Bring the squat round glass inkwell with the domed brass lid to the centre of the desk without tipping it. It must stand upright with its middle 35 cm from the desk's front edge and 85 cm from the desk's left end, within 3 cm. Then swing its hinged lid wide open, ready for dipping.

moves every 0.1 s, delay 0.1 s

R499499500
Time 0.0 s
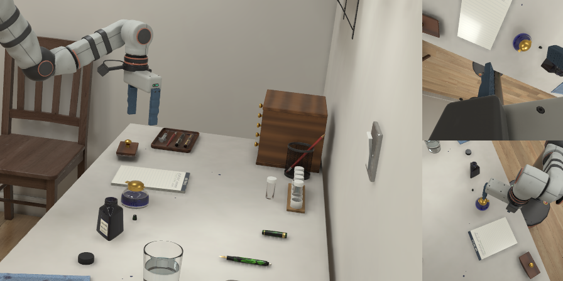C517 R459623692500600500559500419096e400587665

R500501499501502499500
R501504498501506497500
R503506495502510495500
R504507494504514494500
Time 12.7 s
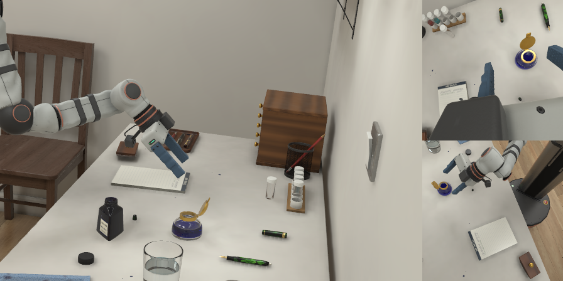C517 R497637647571571495493500400096e398609622

hold
hold
hold
hold
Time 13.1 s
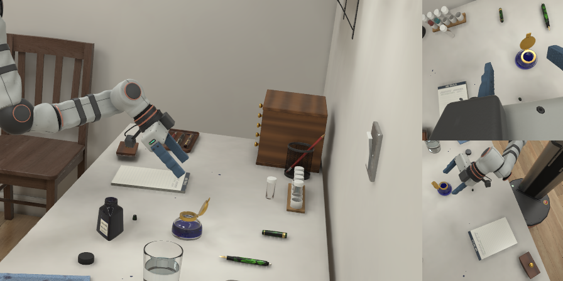C517 R497637647571571495493500400096e398609622

hold
hold
hold
hold
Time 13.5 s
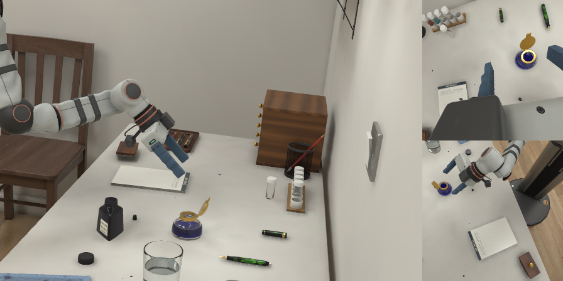C517 R497637647571571495493500400096e398609622

hold
hold
hold
hold
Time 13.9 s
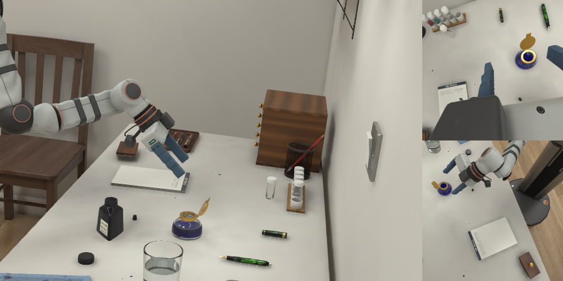C517 R497637647571571495493500400096e398609622

done
